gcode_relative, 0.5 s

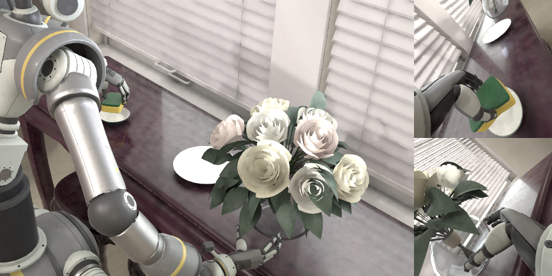R 436 -556 770, 86 49 12, 49 -87 0, 81, tips 13 -10 103, 18 89 104, 3 90 105, -11 90 102, -24 88 86. L 560 228 762, 0 0 -100, -58 82 0, 49, tips 14 -9 105, 17 -72 106, 3 -69 105, -11 -67 102, -23 -67 92. Camera -383 -1218 1725, 58 60 -55, 73 -68 2

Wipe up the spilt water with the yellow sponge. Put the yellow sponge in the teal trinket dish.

T1 G91 G1 X0.0 Y-0.1 Z0.0
T2 G91 G1 X-0.5 Y0.9 Z-26.8 A0.0 B0.0 C-0.5 S34.2
